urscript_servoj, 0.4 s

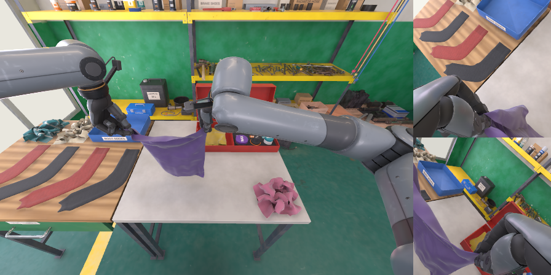R joints 71 51 -55 126 57 -86 66, 525 3 1148, 1 1 -100, 94 33 1, 0, tips 17 45 123, 24 53 126, 6 42 122, -14 43 56. L joints 110 89 -99 116 112 -85 124, 517 253 1142, -11 -59 -80, -12 -79 60, 0, tips 19 -46 123, 24 -55 126, 6 -40 120, -14 -43 57. Torso joints 699. Base. Head 0 42. Camera 134 0 1461, 74 0 -67, 0 -100 0
servoj([1.2463, 0.8879, -0.9521, 2.1916, 1.0021, -1.5081, 1.1461]) # right
rq_move(255) # right
set_thumb([0.017, 0.045, 0.123]) # right
set_index([0.024, 0.053, 0.126]) # right
set_middle([0.006, 0.042, 0.122]) # right
set_ring([-0.014, 0.043, 0.056]) # right
servoj([1.9179, 1.5582, -1.7233, 2.0195, 1.9624, -1.4883, 2.1721]) # left
rq_move(255) # left
set_thumb([0.019, -0.046, 0.123]) # left
set_index([0.024, -0.055, 0.126]) # left
set_middle([0.006, -0.040, 0.120]) # left
set_ring([-0.014, -0.043, 0.057]) # left
set_torso([0.699])
set_base([0.000, 0.000, 0.0000])
set_head([0.0013, 0.7341])

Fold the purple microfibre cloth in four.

servoj([1.2429, 0.8929, -0.9497, 2.1987, 1.0033, -1.5091, 1.1465]) # right
set_thumb([0.022, 0.076, 0.105]) # right
set_index([0.022, 0.030, 0.115]) # right
set_middle([0.006, 0.031, 0.114]) # right
set_ring([-0.013, 0.043, 0.056]) # right
servoj([1.9112, 1.5410, -1.7201, 1.9720, 2.0273, -1.5247, 2.2141]) # left
set_thumb([0.022, -0.077, 0.105]) # left
set_index([0.022, -0.030, 0.115]) # left
set_middle([0.006, -0.031, 0.114]) # left
set_ring([-0.013, -0.042, 0.057]) # left
set_base([0.000, 0.000, -0.0004])
set_head([-0.0007, 0.7337])
